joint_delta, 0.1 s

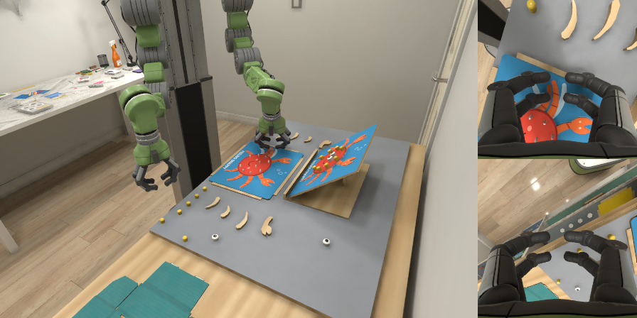R joints 30 -12 50 76 120 148 9, 419 -394 74, 0 0 -100, 16 99 0, 19, tips 18 -17 130, 18 17 130, -18 17 131, -18 -18 131. L joints -27 -6 66 32 116 142 11, 428 58 33, -22 26 -94, 75 66 0, 19, tips 18 18 130, 18 -17 131, -18 -18 131, -18 18 131. Torso joints 752. Base. Camera 1124 -624 580, -68 51 -53, 63 78 -6

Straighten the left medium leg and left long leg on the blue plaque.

Rt500500500i500500500m500500500r500500500 L501508474511514488522499t500500500i500500500m500500500r500500500 B500500500
